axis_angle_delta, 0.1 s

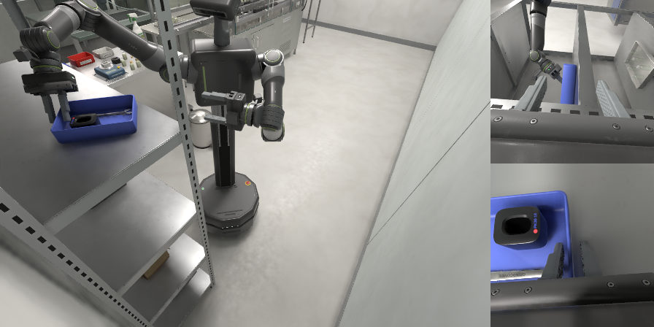R 539 -515 1401, 64 7 -77, 10 -99 0, 23. L 517 -101 1393, -43 -90 0, 0 0 -100, 71. Camera 1185 -112 1810, -69 15 -71, 18 98 3

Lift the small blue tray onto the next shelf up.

right position: 0.0 0.0 0.0; rotation: -0.87 -0.44 -0.21 0.2; gripper: 2.6
left position: -0.1 -0.1 0.0; rotation: -0.35 -0.74 -0.57 0.1
